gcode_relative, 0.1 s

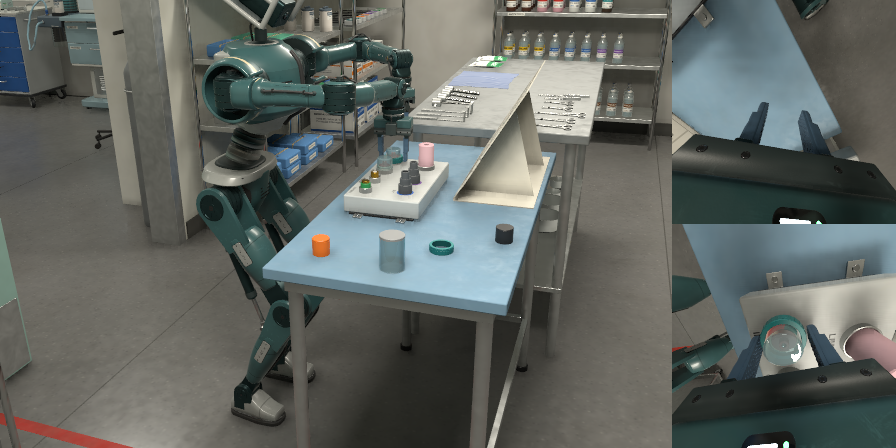R 413 76 75, 0 0 -100, 99 12 0, 62. L 360 318 115, 0 -1 -100, -71 71 -1, 43. Base. Camera 1050 -1914 728, -36 85 -38, 93 38 -3

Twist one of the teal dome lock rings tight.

T1 G91 G1 X0.5 Y0.3 Z0.0 A0.0 B0.0 C0.0 S52.6
